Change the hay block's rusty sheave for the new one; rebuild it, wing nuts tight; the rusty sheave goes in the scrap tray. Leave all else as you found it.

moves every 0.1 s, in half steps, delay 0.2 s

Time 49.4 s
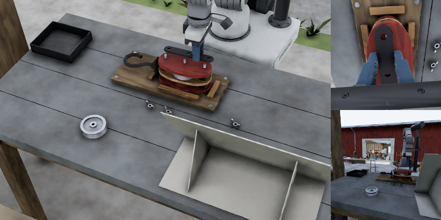C547 R525743530500600500462500407025e551645610

R606498521
R610500522
R610506522
R600528520
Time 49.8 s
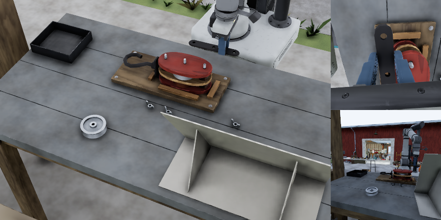C547 R547742534500600500462500407025e554644618

R582552516
R553576510
R525592506
R510600502
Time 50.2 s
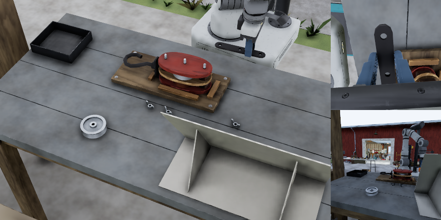C547 R564752537500600500462500407025e554644615

R504598501498500500500
R500582502
R500562502
R500540502
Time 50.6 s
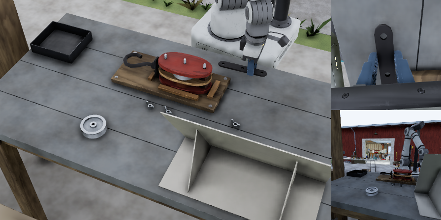C547 R566772537500600500462500407025e556646601

R500524500
R500510500
hold
hold
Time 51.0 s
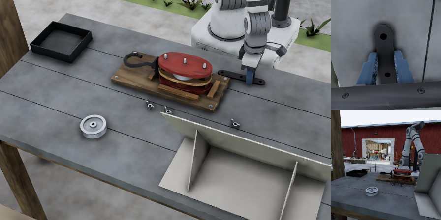C547 R566779537500600500462500407025e557647595

R500500500500500500515
R500498500
hold
hold
hold
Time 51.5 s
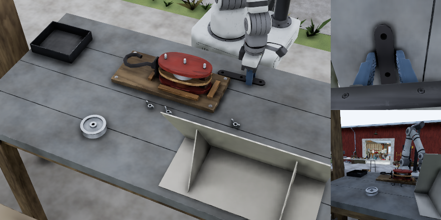C547 R566778537500600500462500407040e557647595

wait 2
R498486500
R498468500500500500540
R500444502500500500540
R500424502500500500540
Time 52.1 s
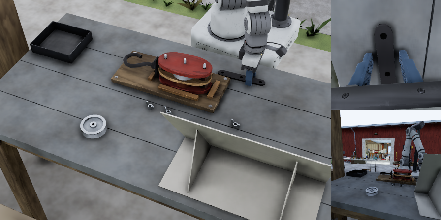C547 R565776537500600500462500407040e556646598

R500414500500500500540
R498414500502500500540
R490416498502500500540
R476420497500500500536
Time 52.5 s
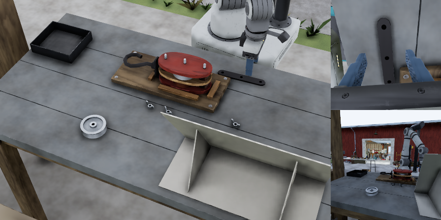C547 R565760537500600499462500407069e555644612

R450434495
R424454492
R406476488
R396492487
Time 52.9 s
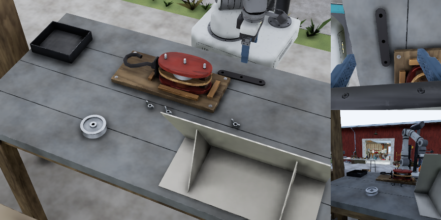C547 R558744537501600499462500407105e554644621

R392500489
R392502489
R392504489
R394508487
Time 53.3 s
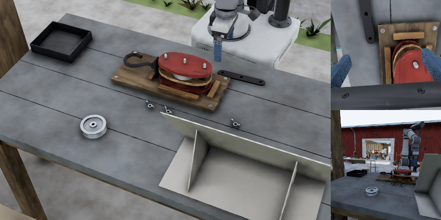C547 R535742534501600499462500407110e554644616

R406522490502500502500
R424536492
R454546494
R482548498
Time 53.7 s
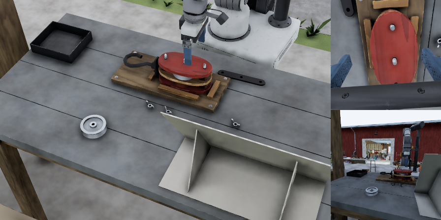C547 R515745532501600500462501407110e549645606

R498542500
R502534500
R500520500
R500506500
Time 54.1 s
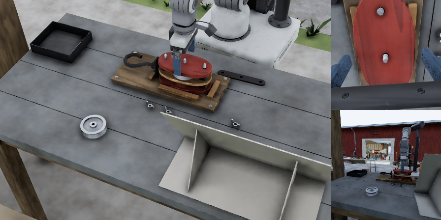C547 R511754531500600500462500407110e546646601

hold
R500500500500500500471
R500500500
hold
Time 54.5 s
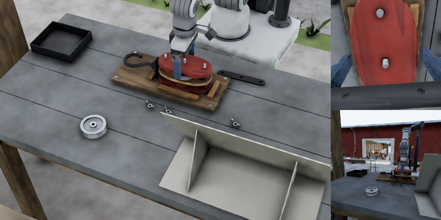C547 R511756531500600500462500407110e546646601

hold
hold
hold
hold
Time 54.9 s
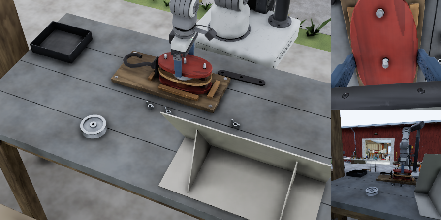C547 R511756531500600500462500407093e546646601

hold
R500486500
R500470500
R500454500
R504446499
R523450491
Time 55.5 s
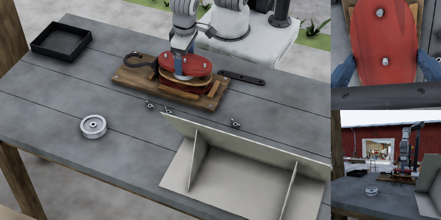C547 R511752531500600500462500407093e547645604

R543460481
R564476471
R580488464
R591498459
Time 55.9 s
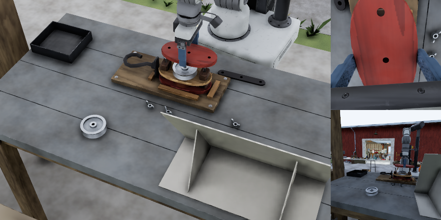C547 R517742529500600500462500407093e550645607

R595500457
R595500457
R595500457
R595510457
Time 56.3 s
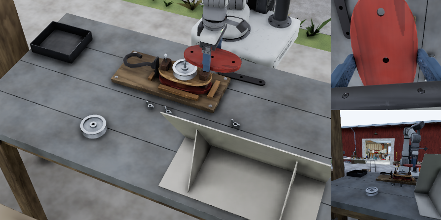C547 R537741520500600500462500407093e552645603

R593522459
R582542463
R566562469
R546578479
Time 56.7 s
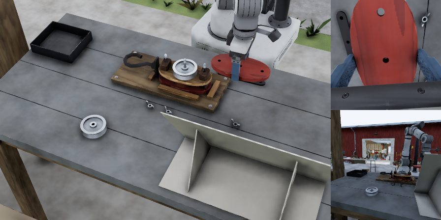C547 R557745511500600501462500407093e555647593

R529586488
R514592493
R505590497
R500572500498500500500
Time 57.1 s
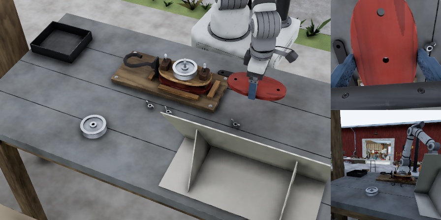C547 R566762507500600501462501407093e557651581

R500552502
R500534500
R500522500
R500510502
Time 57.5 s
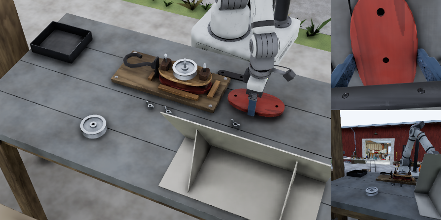C547 R566776507500600500462500407093e558654574

R500502502
hold
hold
R500500500500500500515
R500498500
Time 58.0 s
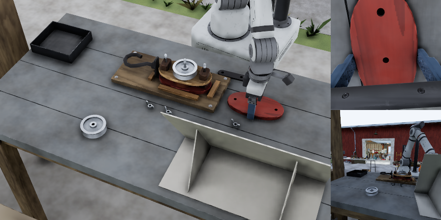C547 R566778507500600500462500407093e558655573

hold
hold
hold
hold
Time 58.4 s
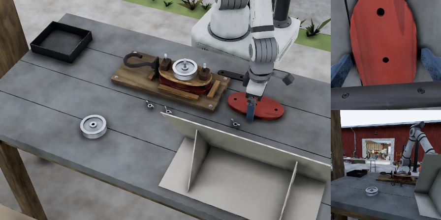C547 R566778507500600500462500407108e558654573

hold
R500486500
R500468500500500500488
R500446500
R500428500
R495418503
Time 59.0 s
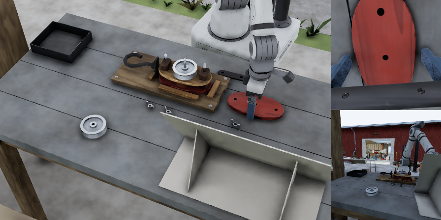C547 R566774507500600500462500407107e558653577

R489416506
R477420509
R466426515
R448436523
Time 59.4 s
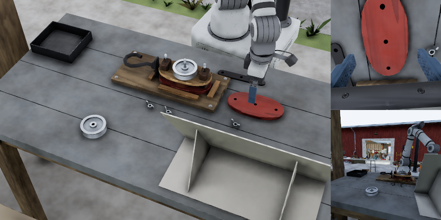C547 R564756507500600500462500407096e556649588

R432450530
R418468537
R409484539
R405494543
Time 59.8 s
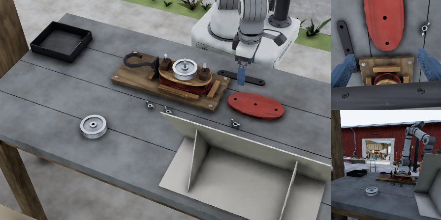C547 R552743513501600500462500407096e553646599

R405500543
R405500543
R405502543
R405510541
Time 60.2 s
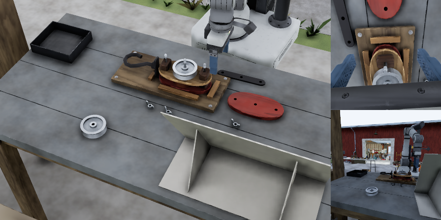C547 R532742522501600500462500407096e551645605

R414524538
R441548526
R471566512
R491566504
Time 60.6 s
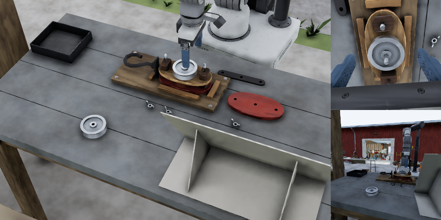C547 R513745531501600500462500407096e548645605

R498554502
R500540500
R500532500
R500518500
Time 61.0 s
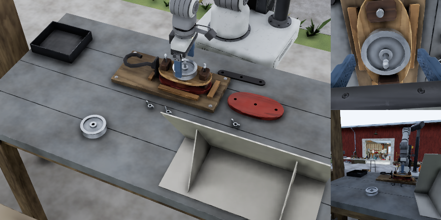C547 R511758532501600500462500407096e545646599

hold
hold
R500498500500500500471
hold
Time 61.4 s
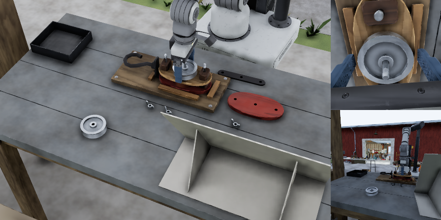C547 R511762531500600500462500407096e544647598

hold
hold
hold
hold
